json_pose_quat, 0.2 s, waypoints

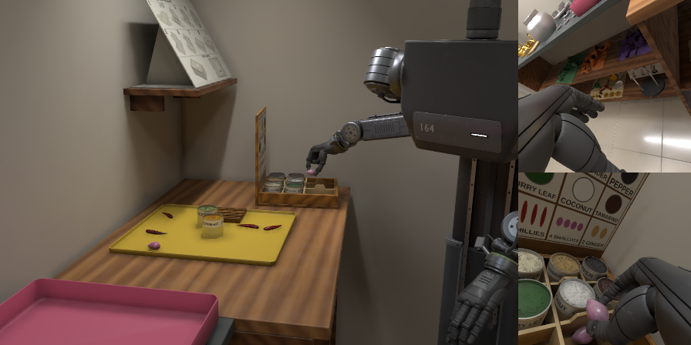R -125 -631 97, 24 -22 -94, -6 -98 21, 10, tips 12 23 105, 13 55 106, 6 37 55, -9 35 50, -18 34 45. L 266 150 4, 0 0 -100, -98 18 0, 81, tips 13 10 103, 18 -89 104, 3 -90 105, -11 -90 102, -24 -88 86. Base. Camera 1141 583 521, -63 -74 -24, -76 65 0
{"right": {"position": [-0.125, -0.631, 0.097], "rotation": [0.108, 0.986, -0.014, 0.126], "gripper": 0.010, "thumb": [0.012, 0.023, 0.105], "index": [0.013, 0.055, 0.106], "middle": [0.006, 0.037, 0.055], "ring": [-0.009, 0.035, 0.050], "little": [-0.018, 0.034, 0.045]}, "left": {"position": [0.266, 0.150, 0.004], "rotation": [0.003, -0.642, 0.767, 0.000], "gripper": 0.081, "thumb": [0.013, 0.010, 0.103], "index": [0.018, -0.089, 0.104], "middle": [0.003, -0.090, 0.105], "ring": [-0.011, -0.090, 0.102], "little": [-0.024, -0.088, 0.086]}, "base": [0.000, 0.000, 0.000]}

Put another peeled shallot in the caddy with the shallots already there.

{"right": {"position": [-0.141, -0.633, 0.082], "rotation": [0.107, 0.986, -0.011, 0.126], "gripper": 0.000, "thumb": [0.014, 0.033, 0.103], "index": [0.014, 0.046, 0.104]}, "left": {"position": [0.267, 0.150, 0.004], "rotation": [0.002, -0.642, 0.767, 0.001]}}
